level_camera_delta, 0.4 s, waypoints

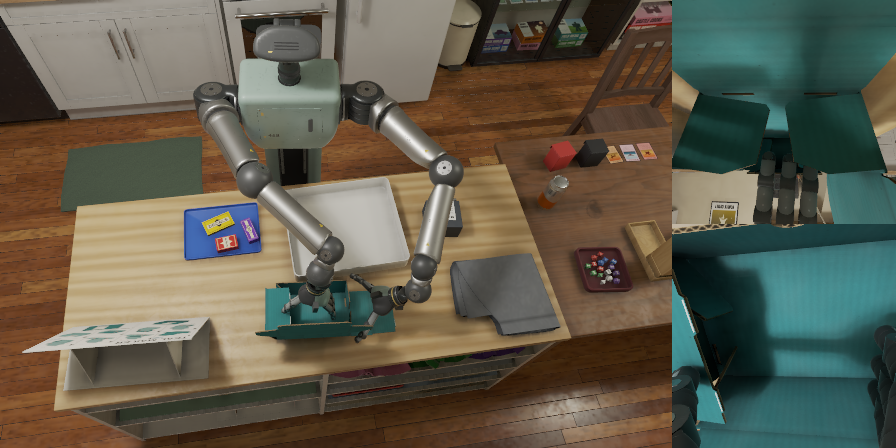R -16 1505 549, -13 99 -10, 99 13 6, 126, tips 0 -76 145, 23 74 147, 0 74 147, -23 74 147. L 123 1524 561, -75 66 -2, -2 -5 -100, 126, tips 0 102 125, 23 -102 129, 0 -103 129, -23 -102 129. Base. Camera 1584, 4 87 49, 100 -4 0

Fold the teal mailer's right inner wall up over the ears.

R498513497502500494493t500505502i500500499m500500500r500500500 L478521499502499500500t500500499i500500500m500500500r500500500 B500500500
